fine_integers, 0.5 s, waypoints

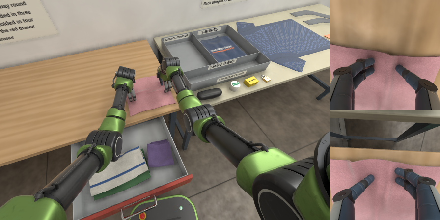R 785 -126 819, 0 0 -100, -95 -32 0, 45, tips 0 -32 146, 12 29 146, -12 29 146. L 751 83 819, 0 -1 -100, 98 19 0, 46, tips 0 32 145, 12 -31 146, -12 -31 147. Base. Head -10 55. Camera 104 -12 1552, 56 -10 -82, -17 -99 0
78451,-12623,81869,-25523,18287,-35,4467,0,-3233,14557,1152,2940,14625,-1151,2949,14640,75093,8348,81880,19967,24155,-24,4551,0,3202,14534,1151,-3063,14599,-1152,-3055,14655,0,0,0,-1731,9593

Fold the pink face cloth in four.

78305,-12661,81407,-25526,18282,-31,361,0,-1045,14056,1151,1181,14287,-1152,1173,14311,75043,8373,81364,20010,24213,74,165,0,935,14087,1151,-1100,14317,-1152,-1060,14321,-8,2,0,-1725,9614
